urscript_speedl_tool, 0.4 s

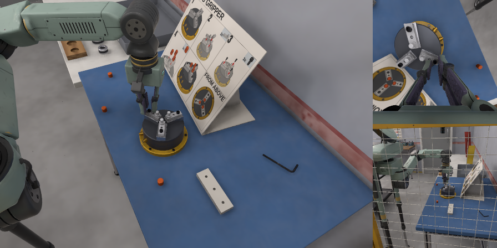R -85 498 501, 0 100 0, -99 0 14, 15. Camera 601, 3 75 66, 100 -4 0

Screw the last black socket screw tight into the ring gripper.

speedl(in_tool([0.006, 0.013, -0.001, -0.01, 0.00, -2.24]), a=5)
rq_move(223)
